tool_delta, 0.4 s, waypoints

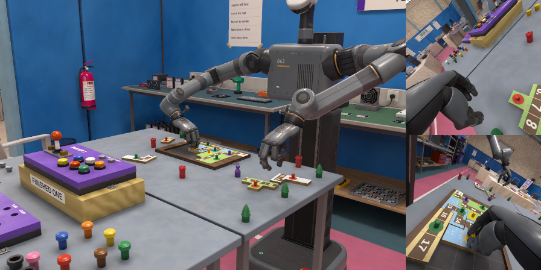R -42 476 1668, 21 98 0, 58 -12 -81, 0, tips 18 41 123, 25 59 125, 6 47 121, -14 43 56. L 224 391 1152, -1 100 0, 86 1 51, 35, tips 17 -21 123, 26 -73 125, 6 -72 125, -13 -40 66. Base. Camera 511, 0 25 97, 100 0 0

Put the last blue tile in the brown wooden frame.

R503502503500500500501t500500500i500500500m500501500r500500500 L500500500500500500499t500500500i500500500m500500500r500500499 B500500500
